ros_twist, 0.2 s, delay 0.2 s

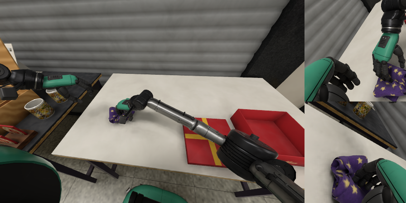R 427 267 841, 5 15 -99, 27 95 16, 54, tips 15 12 124, 21 81 125, 4 81 125, -12 82 122, -27 84 109. L 386 406 991, 19 -17 -97, -76 60 -25, 34, tips 15 -22 125, 21 -71 125, 4 -71 125, -12 -71 122, -28 -73 109. Base. Head 15 37. Camera 144 22 1283, 68 21 -70, 26 -97 -4

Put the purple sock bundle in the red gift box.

right_twist: {linear: {x: 0.000, y: 0.000, z: 0.000}, angular: {x: 0.00, y: 0.00, z: 0.00}}
right_gripper: {position: 0.031}
right_thumb: {thumb_x: 0.000, thumb_y: 0.006, thumb_z: 0.000}
right_index: {index_x: 0.000, index_y: -0.006, index_z: 0.000}
right_middle: {middle_x: 0.000, middle_y: -0.009, middle_z: -0.001}
right_ring: {ring_x: 0.000, ring_y: -0.013, ring_z: 0.000}
right_little: {little_x: 0.000, little_y: -0.014, little_z: 0.000}
left_twist: {linear: {x: 0.000, y: 0.000, z: 0.000}, angular: {x: 0.00, y: 0.00, z: 0.00}}
left_gripper: {position: 0.034}
left_thumb: {thumb_x: 0.000, thumb_y: 0.000, thumb_z: 0.000}
left_index: {index_x: 0.000, index_y: 0.000, index_z: 0.000}
left_middle: {middle_x: 0.000, middle_y: 0.000, middle_z: 0.000}
left_ring: {ring_x: 0.000, ring_y: 0.000, ring_z: 0.000}
left_little: {little_x: 0.000, little_y: 0.000, little_z: 0.000}
cmd_vel: {linear: {x: 0.000, y: 0.000}, angular: {z: 0.00}}
head: {pan: 0.00, tilt: 0.00}
